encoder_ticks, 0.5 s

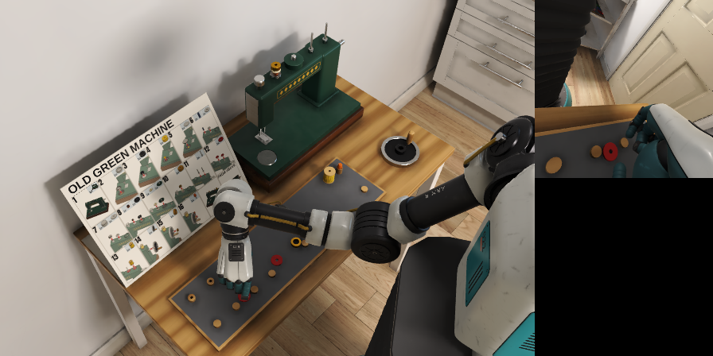R joints 29 -2 64 35 -102 -100, 461 -118 58, 0 1 -100, -27 96 1, 22, tips 16 21 107, 17 72 108, 6 44 75, -10 40 66, -22 39 60. Torso joints 427. Base. Camera 271 431 1222, 15 -59 -80, -97 -24 0
2378,2026,2782,2446,892,909,22,16,21,107,17,72,108,6,44,75,-10,40,66,-22,39,60,427,0,0,2048

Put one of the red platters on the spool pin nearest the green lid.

2410,2006,2663,2416,945,836,22,16,21,107,16,72,108,6,44,75,-10,41,66,-21,39,59,427,0,0,2048
